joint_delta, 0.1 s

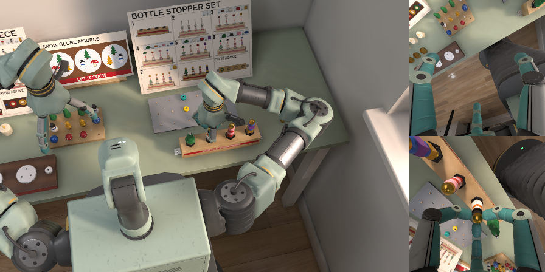R joints 72 56 -72 127 -138 122 96, 390 -256 113, 0 0 -100, -37 93 0, 20, tips 0 -18 132, 15 10 132, -16 9 133. L joints 119 38 -78 117 -103 131 -51, 351 153 375, 0 0 -100, 0 -100 0, 142, tips 0 82 147, 71 -41 147, -71 -41 147. Torso joints 350. Base. Camera -248 -54 1315, 45 -13 -88, -22 -98 3

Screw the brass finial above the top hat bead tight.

R556507427501543441144501t500500500i500500500m500500500 B500500500
